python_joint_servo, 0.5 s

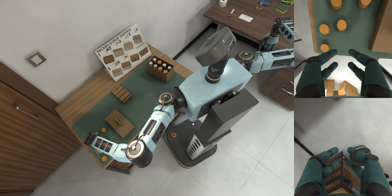R joints 77 125 -88 97 -84 80 -10, 188 -646 170, 0 0 -100, -95 32 0, 20, tips 19 -18 131, 19 18 131, -19 18 131, -19 -18 131. L joints 75 131 -101 95 -81 68 -106, 121 654 107, 0 -2 -100, 38 -92 2, 25, tips 19 20 131, 19 -21 131, -19 -21 131, -19 21 131. Torso joints 779. Base. Camera -236 411 1148, 46 -12 -88, -46 -88 -12
right.servo_j([1.343, 2.183, -1.540, 1.687, -1.460, 1.404, -0.181])
right.gripper.move(0.020)
right.move_thumb(0.019, -0.018, 0.131)
right.move_index(0.019, 0.018, 0.131)
right.move_middle(-0.019, 0.018, 0.131)
right.move_ring(-0.019, -0.018, 0.131)
left.servo_j([1.309, 2.278, -1.763, 1.659, -1.405, 1.178, -1.850])
left.gripper.move(0.025)
left.move_thumb(0.019, 0.020, 0.131)
left.move_index(0.019, -0.021, 0.131)
left.move_middle(-0.019, -0.021, 0.131)
left.move_ring(-0.019, 0.021, 0.131)
torso.move(0.779)
base.move(0.000, 0.000, 0.000)

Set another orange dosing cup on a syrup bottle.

right.servo_j([1.343, 2.183, -1.537, 1.687, -1.460, 1.406, -0.181])
left.servo_j([1.420, 2.169, -1.933, 1.314, -1.341, 1.132, -2.100])
left.move_ring(-0.019, 0.020, 0.131)
torso.move(0.778)
